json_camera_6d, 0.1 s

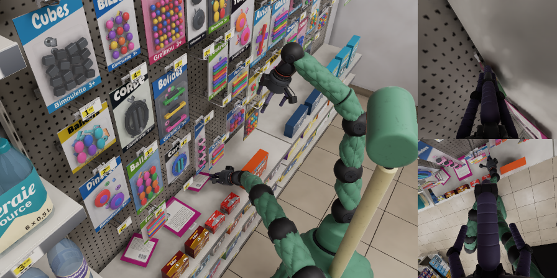R 225 -137 1402, -23 63 74, 43 -62 66, 102. L 17 210 1986, -69 5 73, 44 83 36, 8. Camera 1557, 0 -73 -69
{"right": {"position": [0.225, -0.137, 1.402], "rotation": [-0.873, -0.472, 0.123, 0.428, -0.620, 0.658], "gripper": 0.102}, "left": {"position": [0.017, 0.210, 1.986], "rotation": [0.581, -0.561, 0.589, 0.436, 0.826, 0.356], "gripper": 0.008}}

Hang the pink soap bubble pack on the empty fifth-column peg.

{"right": {"position": [0.225, -0.137, 1.402], "rotation": [-0.873, -0.472, 0.123, 0.428, -0.620, 0.657], "gripper": 0.102}, "left": {"position": [0.032, 0.200, 1.956], "rotation": [0.590, -0.612, 0.527, 0.525, 0.787, 0.325], "gripper": 0.000}}
